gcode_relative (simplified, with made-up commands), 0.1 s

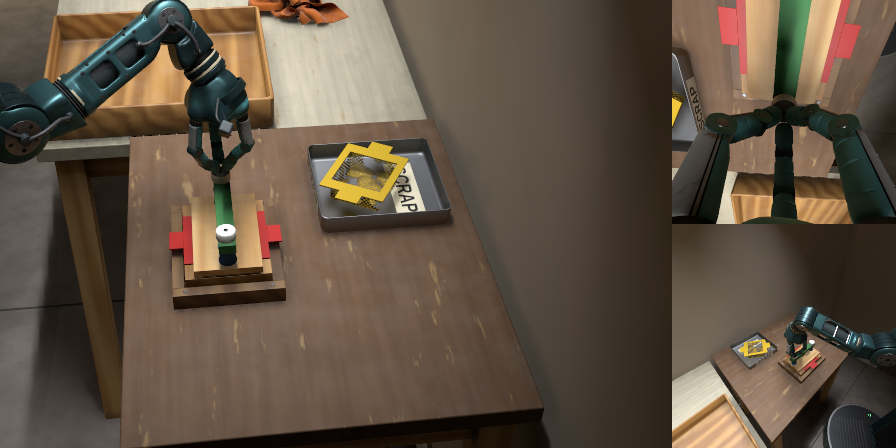R 567 -80 140, -1 0 -100, -54 84 0, 6, tips 0 -12 152, 9 5 151, -10 6 151. Base. Camera -142 -1124 1061, 52 56 -64, 75 -66 2

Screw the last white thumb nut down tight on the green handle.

G91 G1 X0.0 Y0.0 Z0.0 A0.0 B0.1 C11.4 S4.2
M100 (thumb) 0.0 -1.2 1.6
M100 (index) 1.4 0.9 1.2
M100 (middle) -1.6 1.0 1.2
